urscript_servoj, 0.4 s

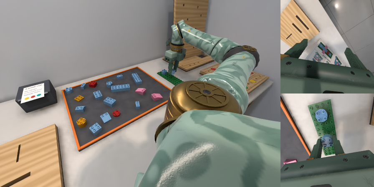R joints 112 123 -83 84 -133 120 -41, 207 -725 56, -1 -1 -100, -64 -77 1, 30. L joints 151 29 -100 98 164 -116 106, 511 110 236, 1 0 -100, 0 100 0, 110. Torso joints 111. Base. Head -73 39. Camera 207 -82 388, 23 -74 -64, -96 -29 0
servoj([1.9562, 2.1498, -1.4455, 1.4650, -2.3160, 2.0967, -0.7106]) # right
rq_move(185) # right
servoj([2.6368, 0.4995, -1.7490, 1.7074, 2.8542, -2.0244, 1.8564]) # left
rq_move(0) # left
set_torso([0.111])
set_base([0.000, 0.000, 0.0000])
set_head([-1.2728, 0.6882])

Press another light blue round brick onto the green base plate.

servoj([2.0054, 2.1626, -1.5076, 1.4797, -2.3014, 2.0409, -0.6787]) # right
rq_move(252) # right
